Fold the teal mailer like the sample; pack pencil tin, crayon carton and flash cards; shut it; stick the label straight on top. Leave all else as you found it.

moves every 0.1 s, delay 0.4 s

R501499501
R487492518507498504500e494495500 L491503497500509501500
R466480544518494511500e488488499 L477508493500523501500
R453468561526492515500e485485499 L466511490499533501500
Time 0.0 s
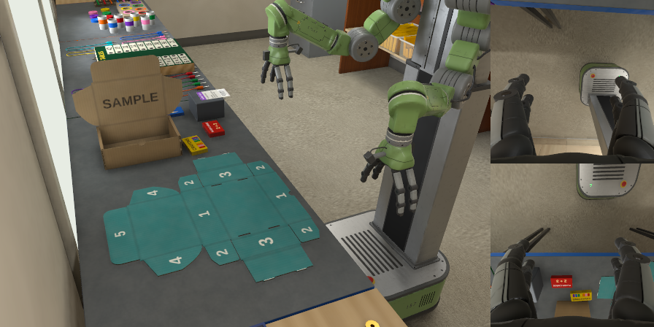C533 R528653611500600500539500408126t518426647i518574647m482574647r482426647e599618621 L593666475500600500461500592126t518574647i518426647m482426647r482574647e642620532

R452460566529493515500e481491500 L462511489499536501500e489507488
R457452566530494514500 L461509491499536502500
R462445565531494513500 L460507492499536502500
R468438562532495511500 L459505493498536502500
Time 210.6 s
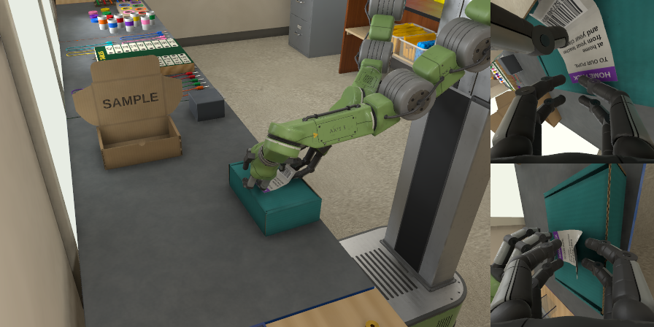C533 R531665502431572488567569527034t518477646i518527646m482523646r482477647e602614582 L507667495473576559499561420018t519516646i518482647m482482646r482519646e595602484

R501490520504500492500
R490483534504500493500
R482479538503500493500
R478477537503500494500 L504503501
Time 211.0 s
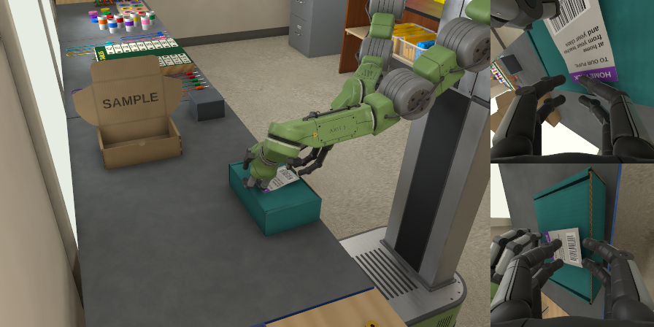C533 R536664505440580492575559530030t518477646i518524647m482523646r482477647e602613581 L507666495473576559499561420019t519517646i518482647m482482646r482519646e595602484

R474476534503500495500 L510504503
R472476532503501495500 L517505506
R472475530502501496500 L523506508t500512503
R474476529502500496500 L525506510500501499500t501512503
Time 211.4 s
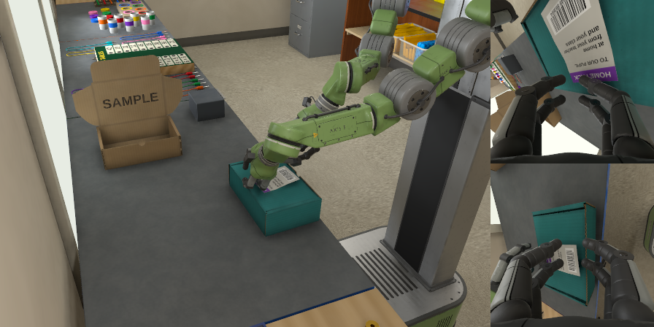C533 R534658516449586495581549533030t518477646i518523647m482523646r482477647e603611586 L507666495473576559499561421019t519517646i518482647m482482646r482519646e595602484

R484485519 L524506511t501511503
L523506511t502510503
R500499501 L524507511
L524507511t502509503
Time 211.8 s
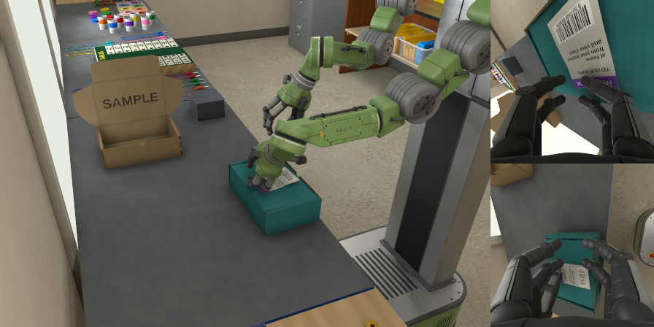C533 R522649530456590498584542534030t518477646i518523647m482523646r482477647e601608587 L511666497472577558499560420022t518520646i518482647m482482646r482519646e601606486

L524506511t502509503
L522506510t501508503
L515505507
L508502504
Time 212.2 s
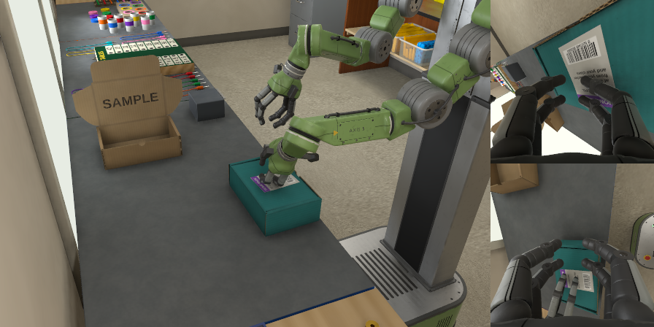C533 R518645535458591499585539535030t518477646i518523647m482523646r482477647e599607586 L519666500473577558498560420021t518520646i518482647m482482646r482519646e609611489

L505486500t501509503
L505469495t501508503
L506461483t501500500
L510465472t499493498
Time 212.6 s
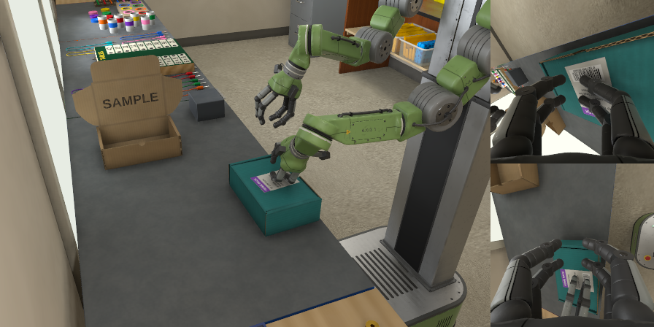C533 R518645535458591499585540535030t518477646i518523647m482523646r482477647e599607586 L526667504473577558498560420020t518518646i518482647m482482646r482519646e616614492

L512470465t499492497
L512471463
L512472463
L511475465
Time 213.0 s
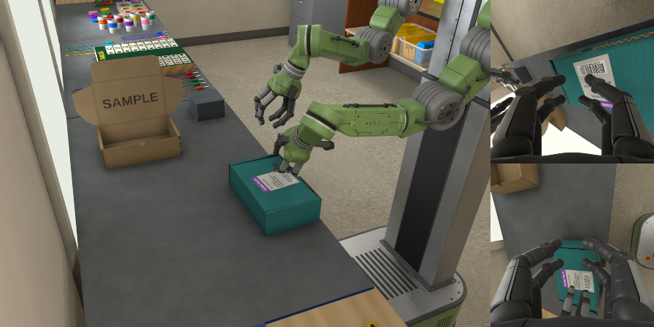C533 R518645535458591499585539535030t518477646i518523647m482523646r482477647e599607586 L528657501474577558499560420028t519526649i518482647m482482646r482519646e617613491

L507484478
hold
L501498500
hold
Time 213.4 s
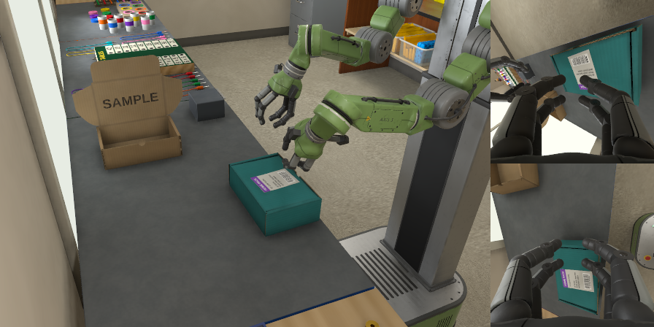C533 R518645535458591499585539535030t518477646i518523647m482523646r482477647e599607586 L533645486473577558498560420020t519518647i518482647m482482646r482519646e617609486

L500500502499499500500t500503500i500496500m500497500r500503500
L495507506495496496500t500509500i500491500m500491500r500509500
L489513511490493492500t500509500i500490500
L486516513487491491500
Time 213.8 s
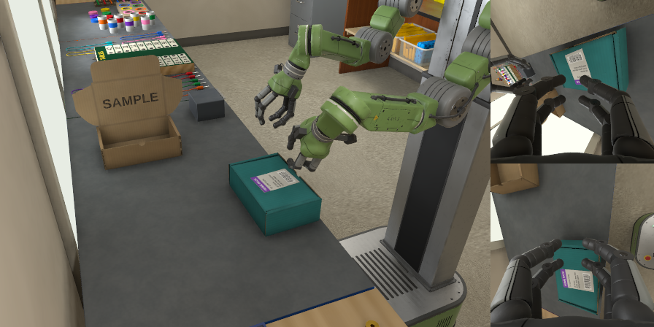C533 R518645535458591499585539535030t518477646i518523647m482523646r482477647e599607586 L535641480474577559498560420020t518518647i518482647m482482646r482519646e616606483

L485516514486490491500
L486517514486490491500
L486516514487490491500
L486517513487490491500
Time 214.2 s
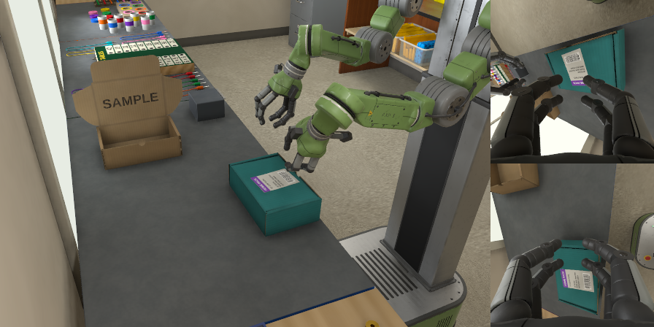C533 R518645534458591499585540535030t518477646i518523647m482523646r482477647e599607586 L532644482476582552506555416034t518525647i518476647m482475646r482525646e615607485

L485517513487490491500
L485517513487490491500
L486517514487491491500
L487518513487491491500
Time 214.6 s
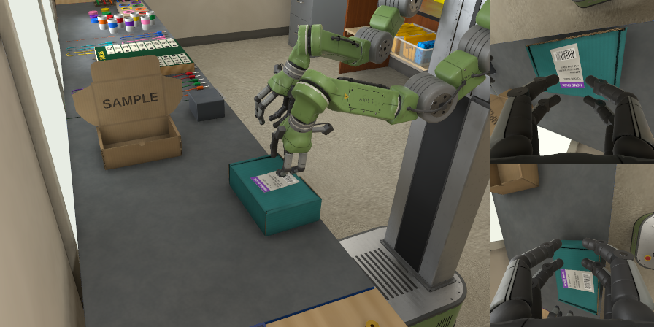C533 R518645535458591499585540535030t518477646i518523647m482523646r482477647e599607586 L526652487482593532525536410040t518528647i518472647m482473646r482527646e610607490

L488519511488492492500
L492519507492495496500
L498518503497498499500
L501515501
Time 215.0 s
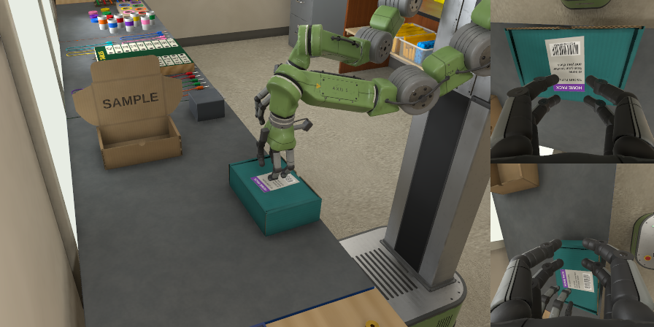C533 R518645535458591499585540535030t518477646i518523647m482523646r482477647e599607586 L520660491493599512541514410040t518528647i518472647m482473646r482528646e601604495

L502511500
Lm500499501
L503503500r500500501
L507498503500500499500r500501501
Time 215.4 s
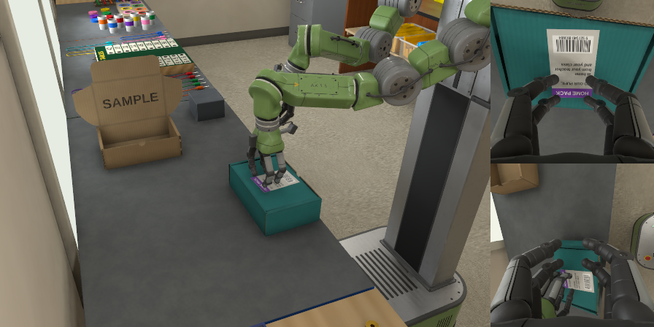C533 R518645535458591499585539535030t518477646i518523647m482523646r482477647e599607586 L516668494500600500549500413040t518528647i518472647m482473646r482528646e593601499

L513493506
L518492509e516511504
L521495511e518512504
L522498511e518511504
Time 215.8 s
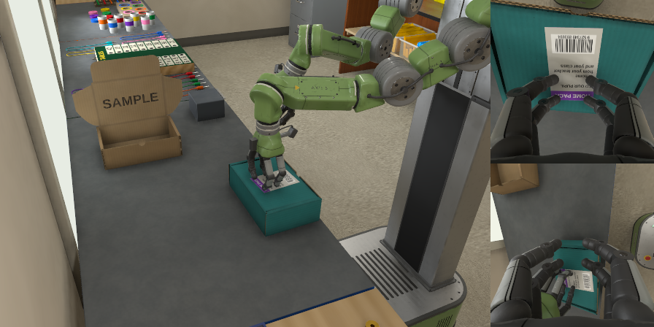C533 R518645535458591499585540535030t518477646i518523647m482523646r482477647e599607586 L516670494499600500549500413040t518528647i518472647m482473646r482527646e593601499

L520499510
L515504508
L510508505
L505509503
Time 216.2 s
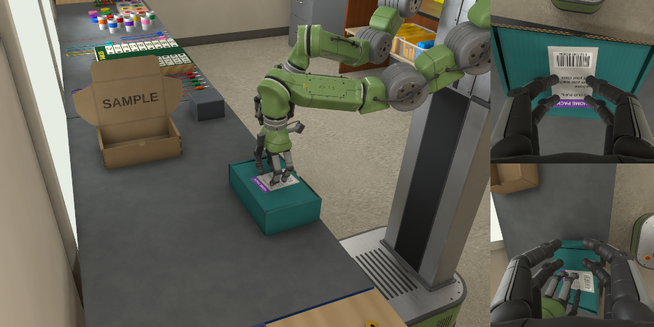C533 R518645535458591499585539535030t518477646i518523647m482523646r482477647e599607586 L522668498500600500549500413040t518528647i518472647m482472647r482528647e600605501

L502507501
L502505500
Lm500499500r500499500
hold
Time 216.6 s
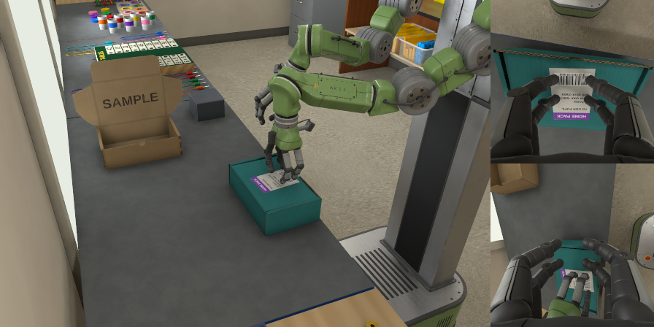C533 R518645535458591499585540535030t518477646i518523647m482523646r482477647e599607586 L528669501500600500549500413040t518528647i518472647m482472647r482528647e606608502

hold
Rt500494500i500506500m500506500r500494500 L504485496501500500500t500506500i500495500m500493501r500505501
Rt500488500i500511500m500512500r500488500 L507467491502501502500t500510500i500489500m500487501r500511501
Rt500486500i500514500m500514500r500485500 L511458481503502505500i500490500m500489500r500510500
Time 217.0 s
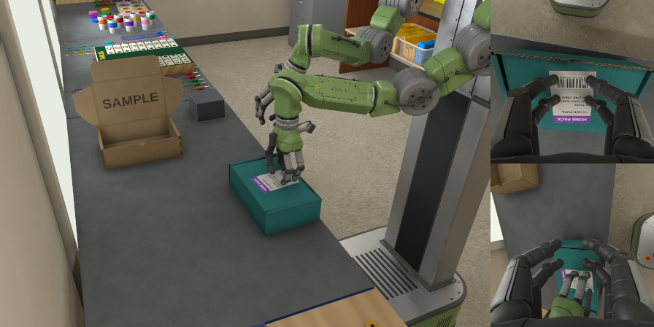C533 R518645535458591499585540535030t518477646i518523647m482523646r482477647e599607586 L529670501499600500549500413040t518528647i518472647m482472646r482529646e606609502

Rm500511500r500489500 L518462473504502507500i500494500m500494500r500506500
L521465468505503508500m500499500
L521467466506503509500t500501500
L520467466506503509500m500501500
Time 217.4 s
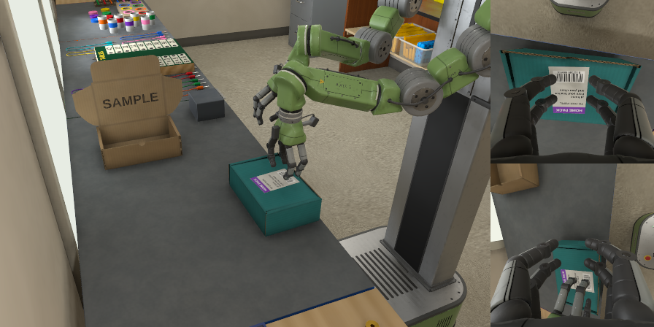C533 R517645535458591499585539535044t518469647i518530647m482530647r482470647e599607586 L530662499497600501548503412053t518534647i518466647m482465647r482535647e608608501

L519469468505503508500
L512480480
L505493493
L501499500500500500500
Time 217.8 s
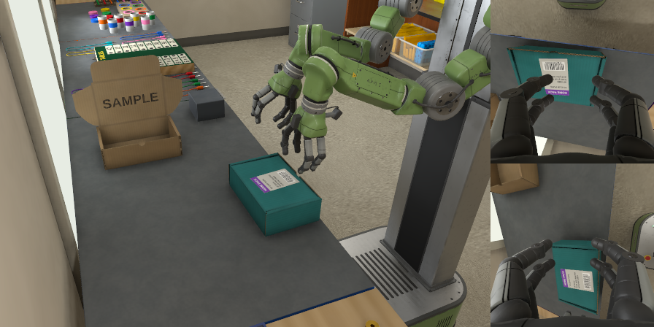C533 R518645535458591499585540535059t518462646i518538646m482538646r482462647e599607586 L538647486484598509543515411059t518538647i518462647m482462647r482538647e618609497

hold
L501500501
hold
hold
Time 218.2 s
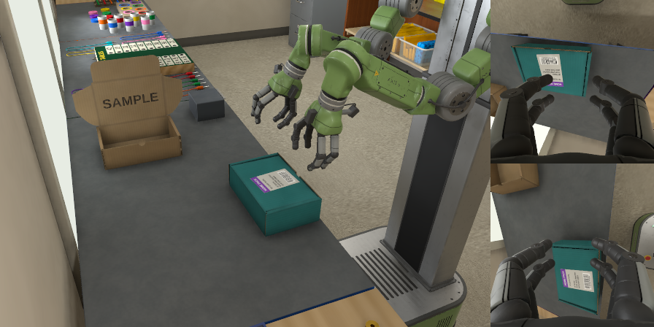C533 R518645535458591499585539535059t518462646i518538646m482538646r482462647e599607586 L542641479479597513540521411060t518538646i518462647m482462647r482538647e623608494

hold
hold
hold
hold
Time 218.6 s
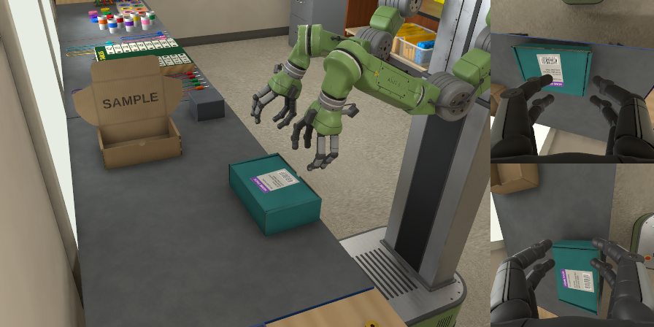C533 R518645535458591499585539535059t518462646i518538646m482538646r482462647e599607586 L542641479479597513540521411060t518538646i518462647m482462647r482538647e623608494

hold
hold
hold
hold
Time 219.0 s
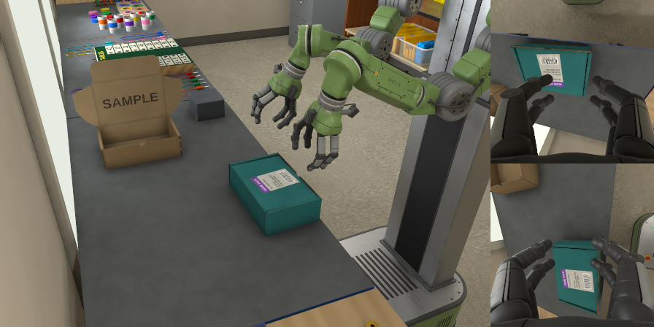C533 R518645535458591499585539535059t518462646i518538646m482538646r482462647e599607586 L542641479479597513540521411060t518538646i518462647m482462647r482538647e623608494

done
